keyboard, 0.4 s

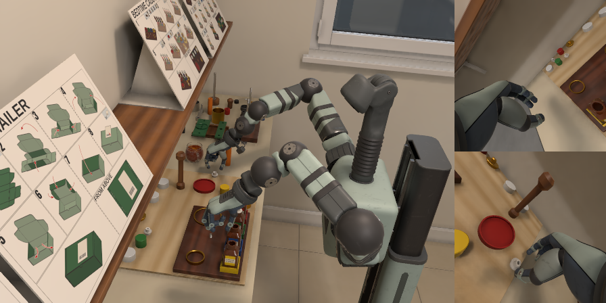R 7 923 1462, 0 100 0, -99 0 13, 21, tips 12 16 105, 13 62 105, 6 36 62, -9 34 56. L 25 746 907, 1 100 0, 100 -1 -5, 22, tips 13 -22 104, 20 -57 105, 5 -56 106, -9 -34 55. Base. Camera 977, 3 51 86, 100 -6 0

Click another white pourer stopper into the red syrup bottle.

R> f19 s1 x11 thumb 0 7 0 index 0 -7 0 L> x1
